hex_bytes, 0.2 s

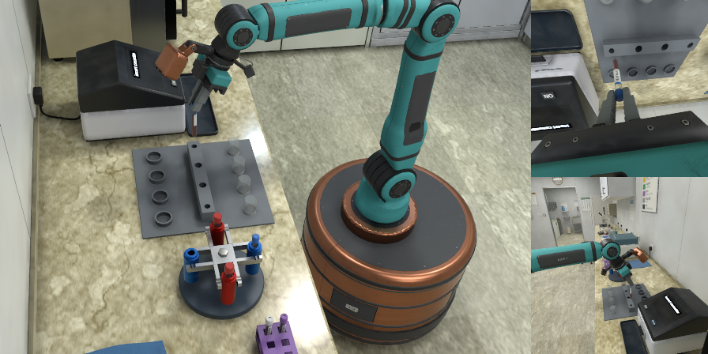R -93 1040 1296, -41 90 -18, 40 0 -92, 14. Camera 1225, 5 70 71, 100 -8 0

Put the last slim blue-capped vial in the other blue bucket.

6B19456807C3803787FF5
